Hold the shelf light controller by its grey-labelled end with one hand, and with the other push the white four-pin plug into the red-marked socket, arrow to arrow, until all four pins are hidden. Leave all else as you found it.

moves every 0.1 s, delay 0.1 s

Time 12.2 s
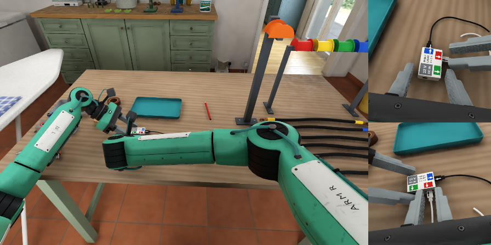C541 R465625382504554584600500496022e553575320 L457628390575566499498500400052e391617305

R499476477 L489477499
R499470472500500500512 L483470500501500500510
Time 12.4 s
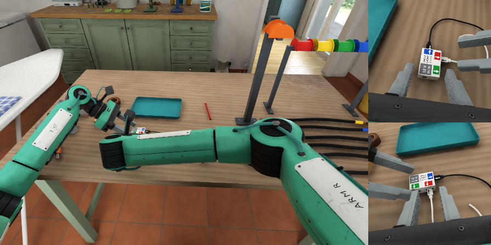C541 R464622379504554584600500496034e553574320 L456626390575566499498500400056e390616305

R499468472 L477465500
R499469472500500500504 L474464500500500500504
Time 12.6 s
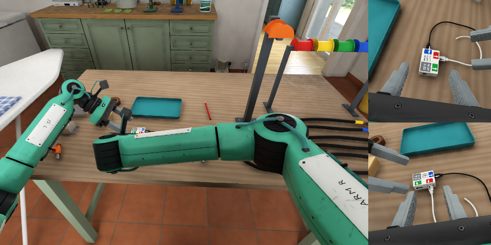C541 R464614372503554584600500496046e554569321 L451618391575566499498501400066e386611306

R500476479 L478471500
R500485487 L486481499
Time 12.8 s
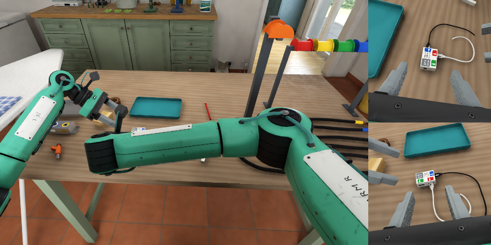C541 R464609367503554584600500496050e555568321 L446612391575566499498501400070e385609307

R501493494 L494490499
R501497497
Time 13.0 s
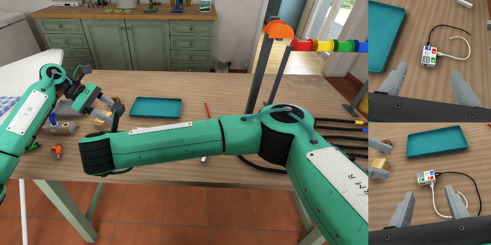C541 R464606364503554584600500496050e555566321 L442607391575566499498501400070e383606307

hold
hold
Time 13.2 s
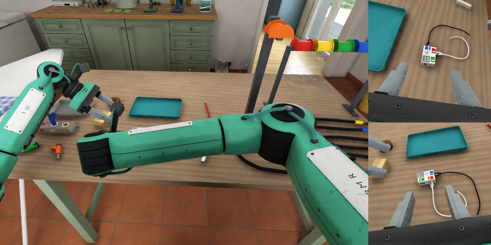C541 R464605364503554584600500496050e555566321 L442607391575566499498501400070e383606307

hold
hold
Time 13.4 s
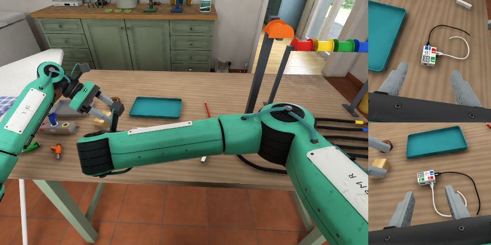C541 R464605364503554584600500496050e555566321 L442607391575566499498501400070e383606307

hold
hold
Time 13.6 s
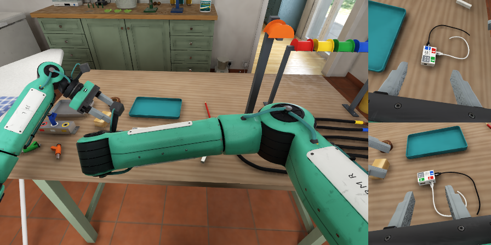C541 R464605364503554584600500496050e555566321 L442607391575566499498501400070e383606307

hold
hold
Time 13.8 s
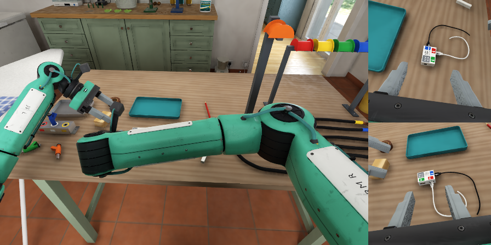C541 R464605364503554584600500496050e555566321 L442607391575566499498501400070e383606307

done
